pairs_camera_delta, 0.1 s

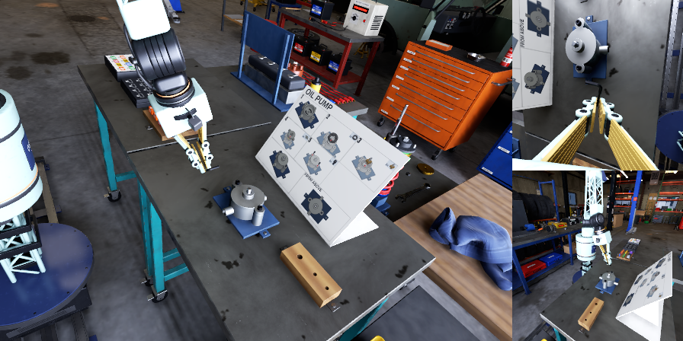R -152 -22 883, 12 63 77, -88 43 -21, 6. Base. Camera 631, 16 -78 -61

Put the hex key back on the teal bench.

position x=-16 y=+4 z=+4 rotation rx=+8.3 ry=-4.9 rz=+2.6 grip=-5 | base forward=+0 left=+0 turn_left=+0.0
